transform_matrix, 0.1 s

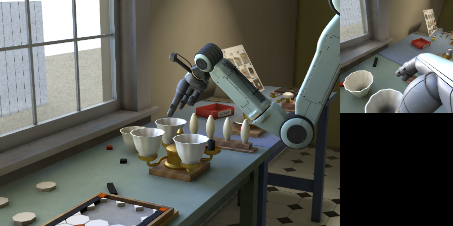R 534 -296 990, 47 -15 -87, -30 -95 1, 115, tips 19 -13 147, 31 125 149, 8 126 150, -13 48 79. Base. Camera 712 1388 1377, -9 -97 -23, -100 10 0
matrix: 0.832 -0.303 0.465 0.534 -0.261 -0.953 -0.155 -0.296 0.491 0.008 -0.871 0.990; gripper: 0.115; thumb: 0.019 -0.013 0.147; index: 0.031 0.125 0.149; middle: 0.008 0.126 0.150; ring: -0.013 0.048 0.079
base: 0.000 0.000 0.000

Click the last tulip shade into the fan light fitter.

matrix: 0.826 -0.324 0.461 0.560 -0.279 -0.946 -0.165 -0.324 0.490 0.007 -0.872 0.986; thumb: 0.019 -0.013 0.148; middle: 0.008 0.126 0.149
